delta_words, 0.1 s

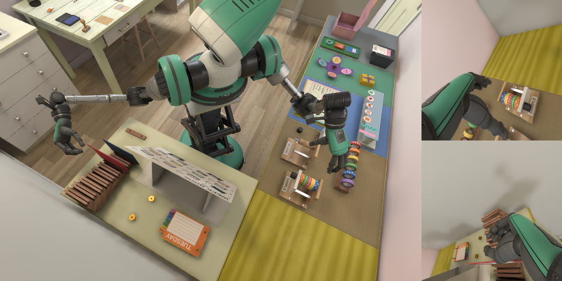R -475 754 381, 86 18 -48, -51 36 -78, 15, tips 16 32 124, 21 62 126, 4 62 125, -13 62 121, -28 65 109. L 446 684 331, 0 100 0, -39 0 92, 96, tips 15 12 123, 21 -106 124, 4 -106 125, -13 -107 122, -28 -104 102. Base. Camera 1739, 5 87 49, 100 -5 0

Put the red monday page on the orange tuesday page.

R left 25 down 17 away 35 tipnear 10 cw 1 tipleft 2 close 1t500500500m500500500r500499500l500500500 L right 0 B500500500
